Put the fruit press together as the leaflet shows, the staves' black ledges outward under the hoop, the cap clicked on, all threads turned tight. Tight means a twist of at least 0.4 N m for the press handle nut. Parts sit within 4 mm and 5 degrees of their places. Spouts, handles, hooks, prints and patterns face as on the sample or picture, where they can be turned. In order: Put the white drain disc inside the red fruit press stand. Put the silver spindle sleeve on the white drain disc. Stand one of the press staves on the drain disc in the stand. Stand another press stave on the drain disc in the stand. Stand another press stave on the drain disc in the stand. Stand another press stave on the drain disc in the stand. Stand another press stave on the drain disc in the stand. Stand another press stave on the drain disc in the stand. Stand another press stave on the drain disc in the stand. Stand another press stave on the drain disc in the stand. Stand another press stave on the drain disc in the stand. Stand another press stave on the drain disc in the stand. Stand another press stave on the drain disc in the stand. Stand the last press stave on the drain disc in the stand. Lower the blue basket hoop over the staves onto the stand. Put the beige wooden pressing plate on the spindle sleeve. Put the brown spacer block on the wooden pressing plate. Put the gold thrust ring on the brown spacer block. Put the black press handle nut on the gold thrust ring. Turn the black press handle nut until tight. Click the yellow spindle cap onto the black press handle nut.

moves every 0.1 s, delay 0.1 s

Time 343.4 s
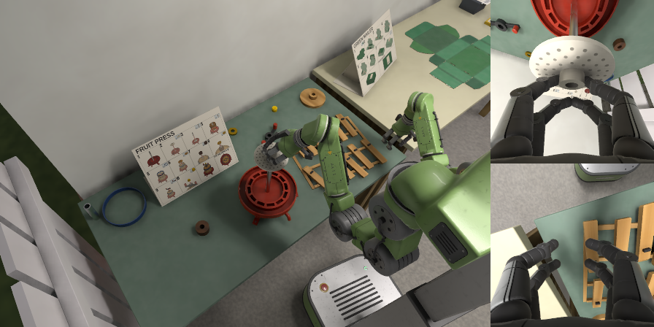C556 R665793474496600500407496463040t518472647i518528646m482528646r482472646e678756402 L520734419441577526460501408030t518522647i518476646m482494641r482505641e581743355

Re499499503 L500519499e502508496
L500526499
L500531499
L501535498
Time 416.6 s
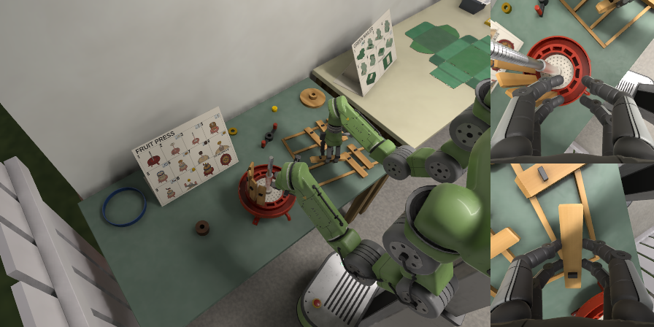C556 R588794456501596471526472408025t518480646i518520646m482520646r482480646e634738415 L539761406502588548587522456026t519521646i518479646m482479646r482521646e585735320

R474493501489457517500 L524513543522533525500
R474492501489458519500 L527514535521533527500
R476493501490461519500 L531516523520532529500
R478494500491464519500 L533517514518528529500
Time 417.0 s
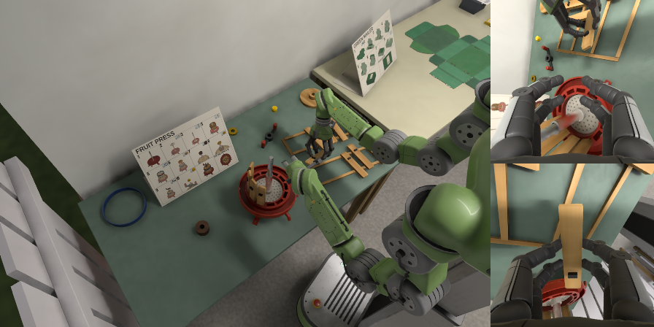C556 R575790457501589454586475455025t518480646i518520646m482520646r482480646e624729426 L552766426503567574535569436026t519521646i518479646m482479646r482521646e590742315

R482494499492470517500 L529520514514521523500
R486496500493477514500 L520520517509514516500
R489498500495484511500 L511517517505507509500
R492499501497490508500 L504512514
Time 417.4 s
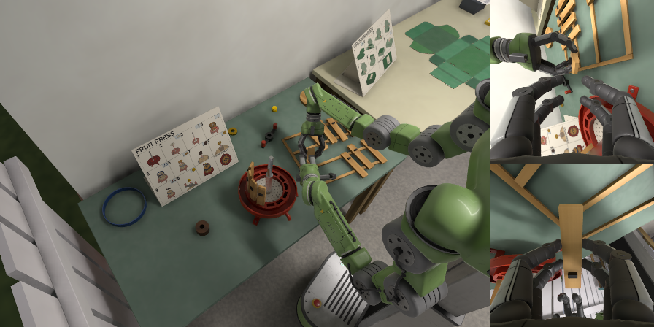C556 R569788457501583445599493491025t518480646i518520646m482520646r482480646e617722433 L561774433505556583501583444026t519521646i518479646m482479646r482521646e592745312

R497500500499495504500 L501506507
R500500499
hold
hold
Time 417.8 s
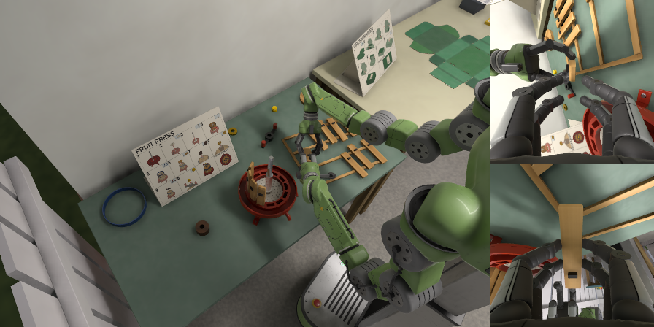C556 R568788457501583444600496496025t518480646i518520646m482520646r482480646e616722434 L561775435505556583501583444026t519521646i518479646m482479646r482521646e591745313

hold
L501504504t500497500i500502500m500502500r500498500
L501507509t500495500i500504500m500505500r500495500
R500501500 L501509513i500504500
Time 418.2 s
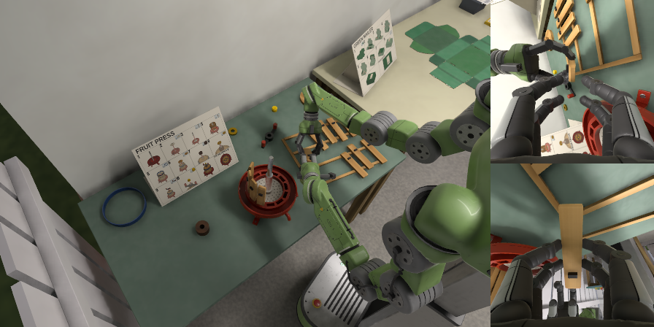C556 R568788457501583444600496496025t518480646i518520646m482520646r482480646e616722434 L561776436505556583501583444024t519520646i518480646m482480646r482520646e590745314

L501510514t500495500i500504500m500505500r500495500
L502509511t500495500i500504500m500505500r500495500
L502506507499499499500t500495500i500504500m500505500r500495500
L501503503t500495500i500505500m500505500r500495500
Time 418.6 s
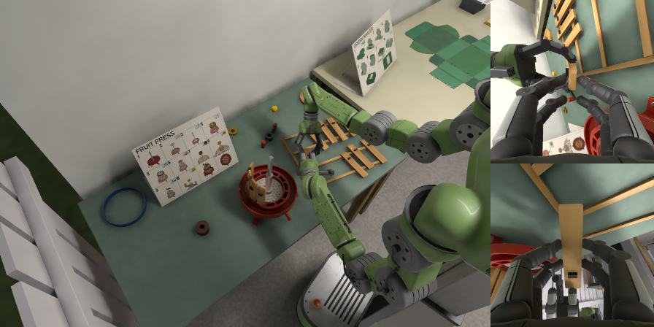C556 R568788457501583444600496496025t518480646i518520646m482520646r482480646e616722434 L562780442505556582501583444012t519513646i518485646m482486647r482514646e589746319

L500501500500500500500t500498500i500505500m500505500r500495500
L500501499t500501500i500499500m500505500r500495500
Li500499500m500505500r500495500
Lm500505500r500495500
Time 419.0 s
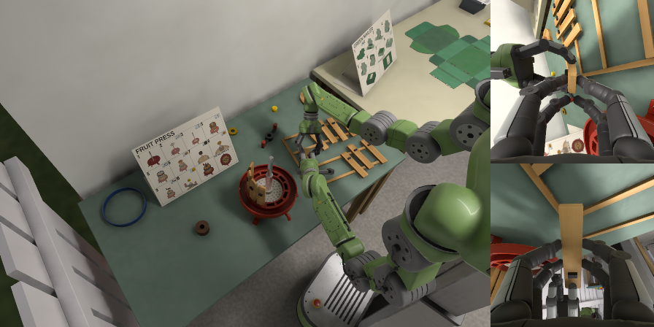C556 R568788457501583444600496496025t518480646i518520646m482520646r482480646e616722434 L562780442505557582502582443011t519513647i518486647m482492647r482508647e588746319

Lt500492497i500512496m500508496r500492496
Lt500485494i500522491m500517490r500483490
Lt500480491i500528486m500524485r500476485
Li500526486
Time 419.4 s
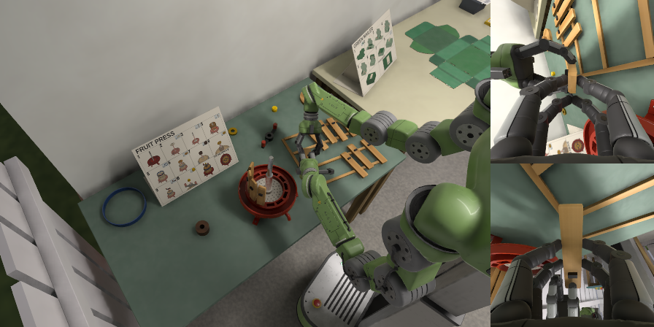C556 R568788457501583444600496496026t518479646i518521647m482521646r482479647e616722434 L562780442505557582502582443006t519510646i518488646m482495645r482505645e588746319

hold
Rt500510496i500485494m500486495r500515494
Rt500503499i500495499m500495499r500505499
R500500499t500499500i500501500m500501500r500499500 L500500498
Rt500499500i500501500m500501500r500499500
Rt500499500i500502500m500502500r500499500
Rt500498500i500502500m500502500r500498500
R500500499t500497500i500503500m500503500r500497500 L501500498
R500495503t500498500 L501501491500501502500
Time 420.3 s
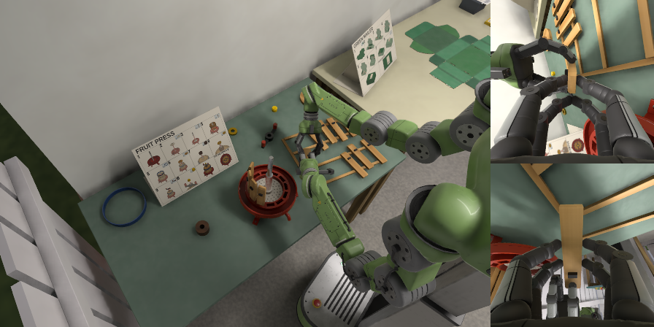C556 R568788457501583444600496496032t518476646i518524647m482524647r482476647e616722434 L562780442505557582502582443006t519510646i518488646m482495645r482505645e589746319

R501490508500501499500i500502500 L500500484498504506500
R502486514502507496500t500499500m500501500r500499500 L500493486495513516500
R504488519505515491500 L500485492491522526500
R506496521507525485500 L500480496489528532500
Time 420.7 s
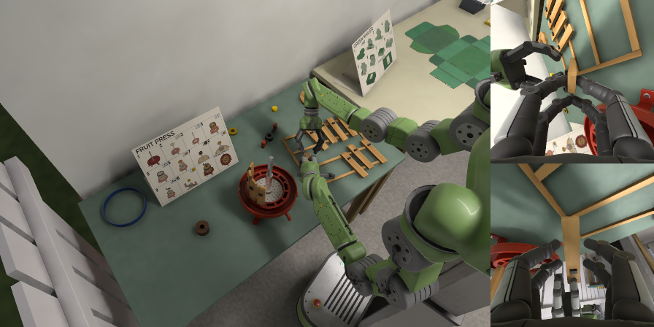C556 R568783462500584446599492488035t518474646i518526647m482526647r482474647e616719437 L562778437506562578480578440006t519510646i518488646m482495645r482505645e589745318

R509505521509533481500 L500478497488532533500
R510510520511537480500 L499478497488534532500
R509510519511539481500 L498477496488536531500
R509510519511540483500 L497478492488538529500
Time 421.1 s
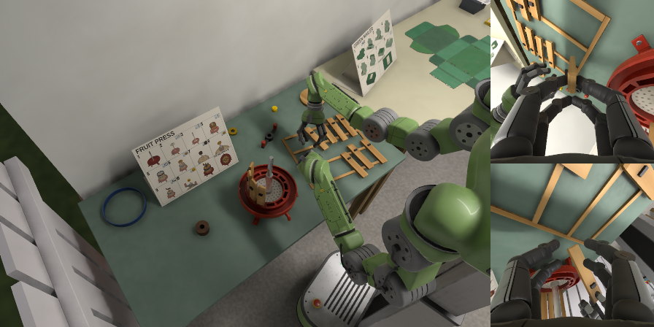C556 R572785471500591458575472441036t518474647i518526647m482526647r482474647e619723436 L561769435506577564423544454006t519510646i518488646m482495645r482505645e585742327

R510510519511540484500 L495478489488540527500
R510510519511540486500 L490479485487541525500
R509510519511541488500 L486480480487542522500
R509510519510542489500 L480481472487543520500
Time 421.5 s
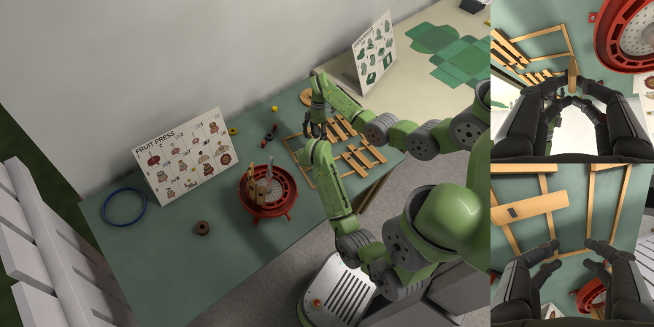C556 R576789481500596472521473406036t518474647i518526647m482526647r482474647e622727435 L558760429506589545400504505006t519510646i518488646m482495645r482505645e581736337

R509510519510542491500 L473482466487544518500
R509510519511542492500 L469486460487545516500
R510510518511542494500 L467489458486545514500
R509509517510539496500e503505498 L467495458486544512500e491470498
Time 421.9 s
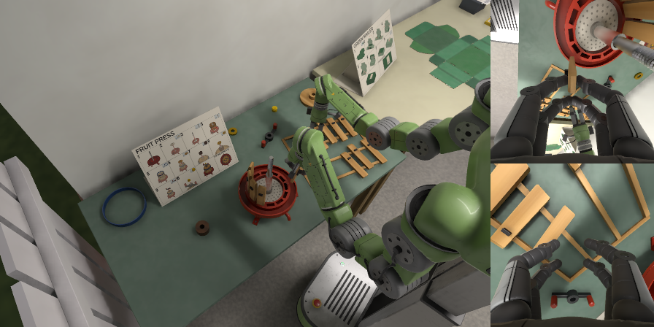C556 R580794490500599487457488410036t518474647i518526647m482526647r482474647e624731434 L546753414505597525426487566006t519510646i518488646m482495645r482505645e576730339

R508509515509535497500e504507498 L469500461487542509500e493469495
R506511512507529499500e503506498 L474505468488536506500e493477498
R505514509506522500500e502504499 L479509477490528504500e493485502
R503514506504513500500 L486511490494517502500e494491504
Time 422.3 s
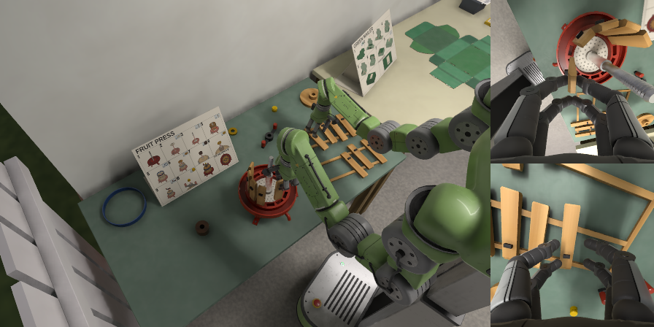C556 R584798496500600498420499440036t518474647i518526647m482526647r482474647e626733433 L533753399501600505476495597006t519510646i518488646m482495645r482505645e573721337

R501513501e500501500 L493511500497508501500e495498507
R500507499e499499501 L498507503499503501500
R500502499500500500500e499497501
hold
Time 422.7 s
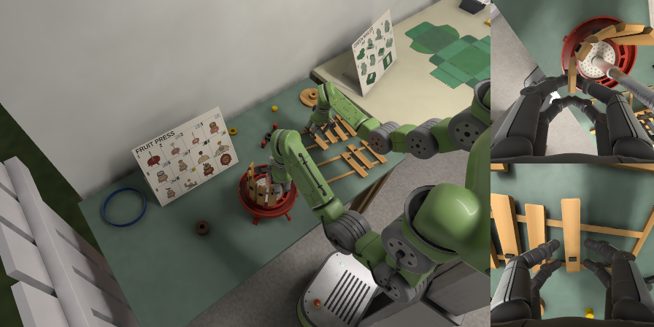C556 R584802498501600500416501446036t518474647i518526647m482526647r482474647e626733433 L530756398500600500488500599006t519510646i518488646m482495645r482505645e572722339

hold
hold
hold
R500506500 L500503502
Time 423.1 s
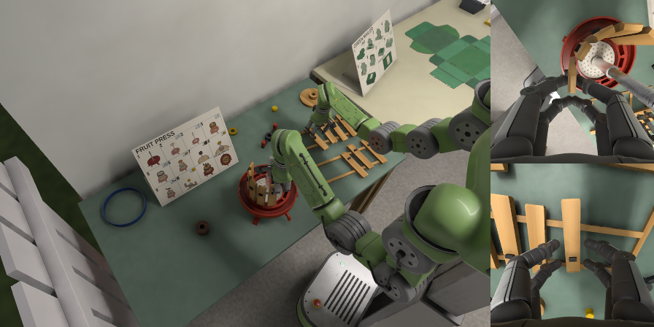C556 R584802498500600500415501447036t518474647i518526647m482526647r482474647e626733433 L530756398500600501488499599006t519510646i518488646m482495645r482505645e573722339

R500512500 L500505505
R500515500 L500507504
R500516501 L500508501e499497501
R500514500 L501509499
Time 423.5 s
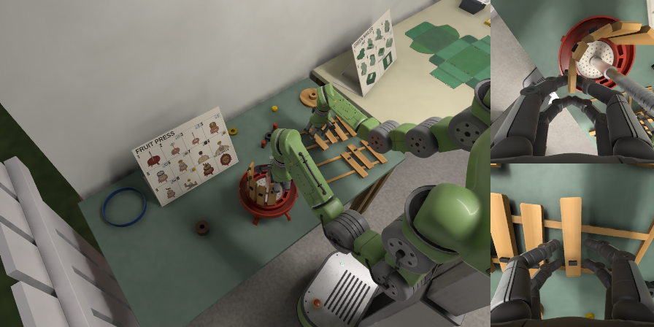C556 R584807498501600500416501446036t518474647i518526647m482526647r482474647e625732434 L530758400500600501488499599006t519510646i518488646m482495645r482505645e572722340

R500511499 L501508498
R499505500 L500508499
R500502499 L500508499
L500505499
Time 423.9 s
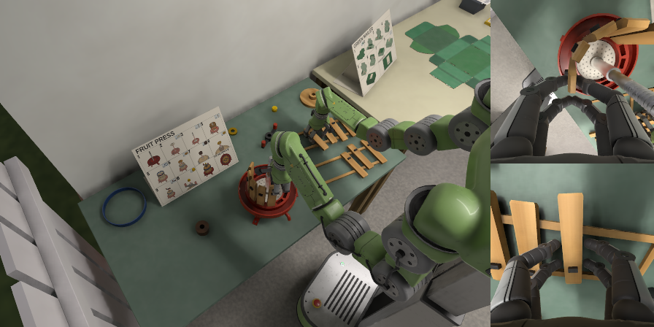C556 R584811498500600500416501447036t518474647i518526647m482526647r482474647e625732435 L530762400500600501488499599006t519510646i518488646m482495645r482505645e573724339

hold
hold
Rt500503500i500496500m500497500r500503500 L500507499t500486494i500520491m500517491r500483491
Rt500505500i500494500m500495500r500506500 L500512498t500495498i500507497m500506497r500494497
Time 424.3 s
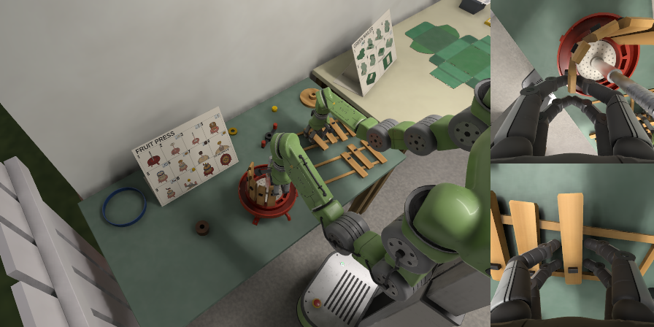C556 R584811498500600500416501446036t518474647i518526647m482526647r482474647e625732434 L530763400500600501488499599006t519510646i518488646m482495645r482505645e573725339

Rm500495500 L500510498t500501500i500499500m500499500r500501500
Rt500505500i500494500m500495500r500506500 L500505499t500501500i500499500m500499500r500501500
Rt500502500i500496499m500497499r500504499 L501503499t500502500i500499500m500499500r500501500
Rt500507498i500488496m500489497r500511496 L501500499500501500500t500502500i500498500m500498500r500502500
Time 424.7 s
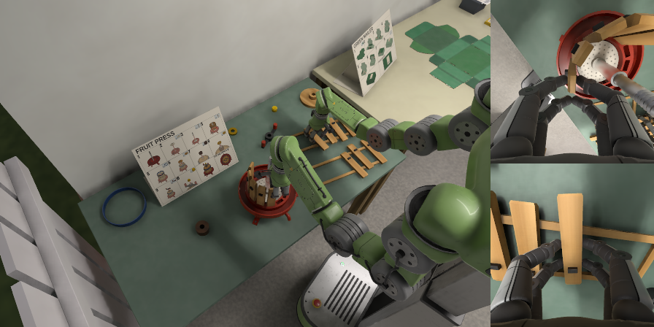C556 R584811498500600500416501447027t518478647i518522648m482522647r482479647e625732434 L530766400500600501488499599010t519512647i518486647m482493646r482507646e573727339

Rt500512495i500481492m500482493r500519492 L500493499t500505500i500495500m500493500r500507500
R500499500t500514495i500479492m500479492r500520492 L502485499t500508499i500492499m500488500r500512500
R500492500t500513495m500480492 L510481496502503501500t500506500i500494500r500511501
R500483498501499500500i500480492 L518480498504506501500i500497500m500493501r500508501
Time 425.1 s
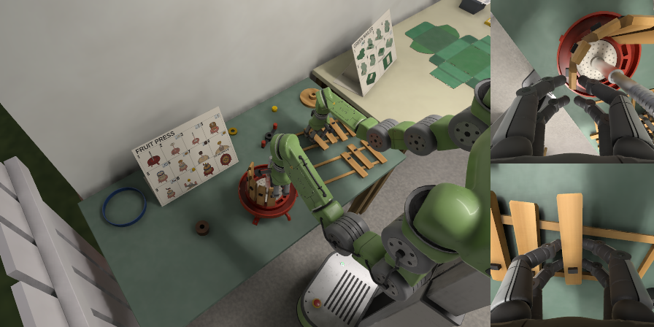C556 R584809498501600500416501446025t518479646i518520647m482521646r482480646e625732434 L532760400500600502490498600025t519520646i518479646m482483646r482517646e574724338

R500472490505496503500 L519484517506504495500
R499465482510491507500 L516490539508500487500m500498500
R498466470516486510500 L511491551507496481500m500499500
R497469460522482512500 L507489554505492478500
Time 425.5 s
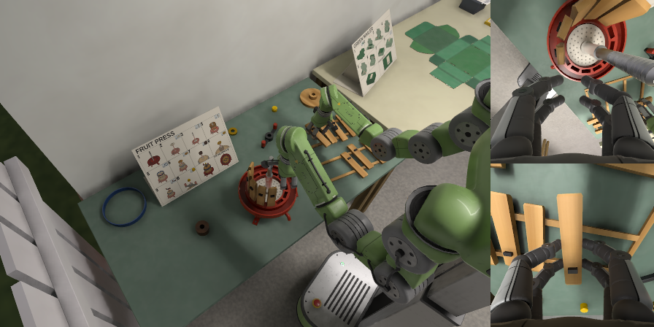C556 R583797493493599511421501439025t518479646i518520647m482521646r482480646e633742419 L539755411512599510492491599026t519521647i518479647m482480646r482520647e570717345

R498470455526480512500 L508487553503487476500
R498469454527480511500 L513486551499482474500
R498469455529481509500 L518485546494478472500
R498471456530482508500 L521486541489476472500
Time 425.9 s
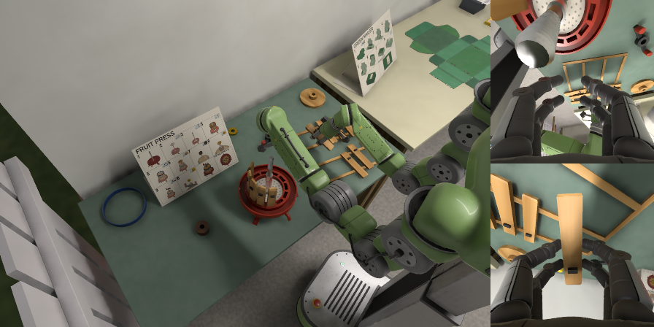C556 R581781473468583546442522421025t518479646i518520647m482521646r482480646e653749390 L546748436548586515465503594026t519521647i518479647m482479646r482521647e558703362

R498473457530484507500 L522488536485477473500
R498474460529486506500 L523491531485480475500
R497478466526489505500 L523499524488485482500
R497482473521492504500e524493496 L522508517492490489500e501519512
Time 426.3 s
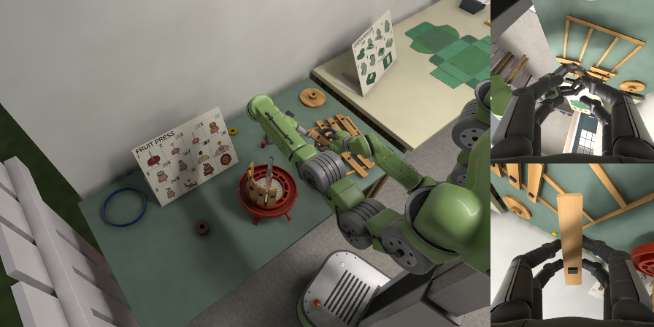C556 R580770459453559566455548425025t518479646i518520647m482521646r482480646e676746376 L555744449570570515448535578026t519521647i518479647m482479646r482521647e553692375

R498488480515494503500e525493502 L518511509496495494500e505527504
R499493485511496502500 L513510503
R499496491506498501500 L506504500
L502504498
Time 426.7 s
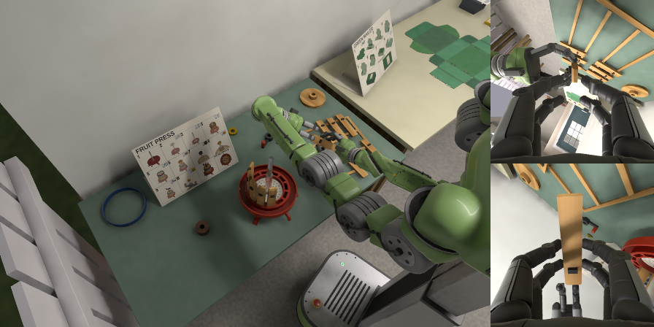C556 R579765452447543572458561433025t518479646i518520647m482521646r482480646e684744377 L563747452574566515446544572026t519521647i518479647m482479646r482521647e555700376

hold
hold
hold
L500500499
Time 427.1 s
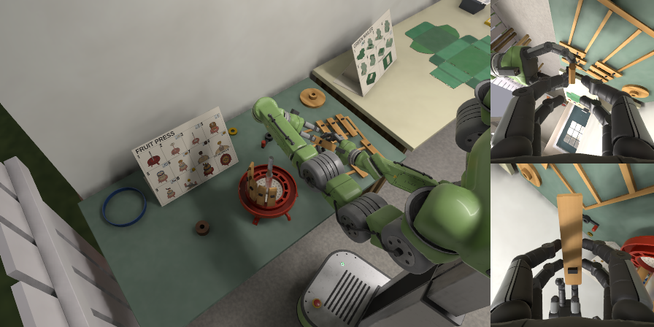C556 R579765452446543573458561433025t518479646i518520647m482521646r482480646e684744377 L563748452574566516446543572026t519521647i518479647m482479646r482521647e555700376

hold
L500499499
hold
hold
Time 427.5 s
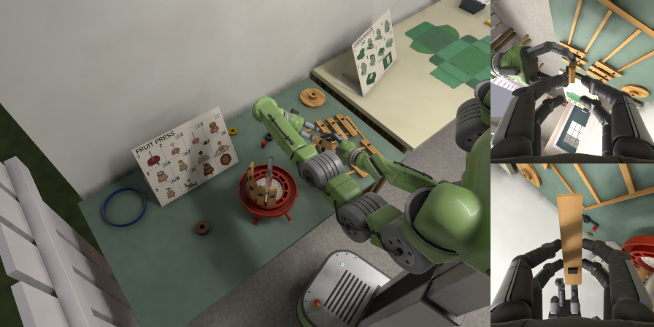C556 R579765452446543573458561433025t518479646i518520646m482521646r482480646e684744377 L562747452574566516446543572026t519521647i518479647m482479646r482521647e555700376

hold
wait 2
L505504500t500494500i500505500m500505500r500495500
L509508500
L512511501t500494500i500505500m500505500r500495500
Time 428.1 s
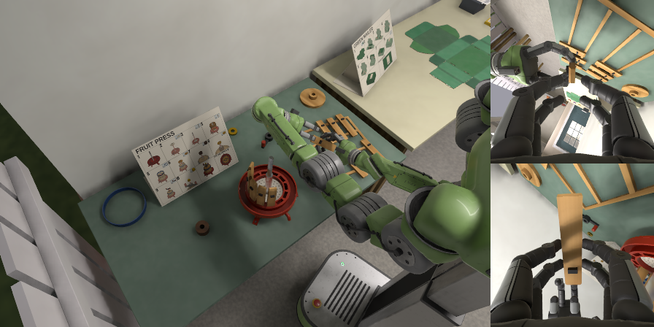C556 R579765452446543573458561433025t518479646i518520647m482521646r482480646e684744377 L564749453574566516446543572018t519516647i518482647m482483647r482518647e556701376

L513511502500499500500t500494500i500505500m500505500r500495500
L512510501t500494500i500505500m500505500r500495500
L508507500t500494500i500505500m500505500r500495500
L505504500t500500499i500502500m500505500r500494500
